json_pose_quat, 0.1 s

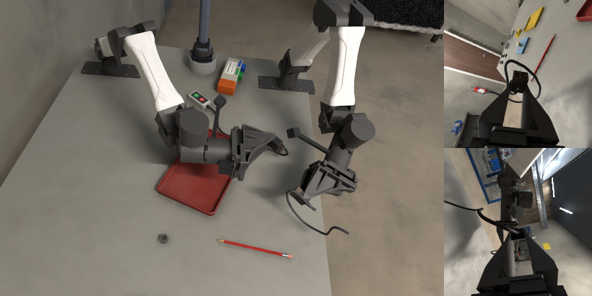R 477 175 175, -3 100 -4, 6 4 100, 24. L 575 260 105, 87 -41 -26, -36 -18 -92, 24. Camera 958 34 717, -63 5 -77, -2 100 9
{"right": {"position": [0.477, 0.175, 0.175], "rotation": [0.032, -0.014, -0.720, -0.693], "gripper": 0.024}, "left": {"position": [0.575, 0.260, 0.105], "rotation": [0.241, -0.527, 0.594, -0.558], "gripper": 0.024}}

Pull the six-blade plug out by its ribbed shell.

{"right": {"position": [0.477, 0.175, 0.176], "rotation": [0.029, -0.011, -0.719, -0.694], "gripper": 0.014}, "left": {"position": [0.575, 0.260, 0.104], "gripper": 0.014}}
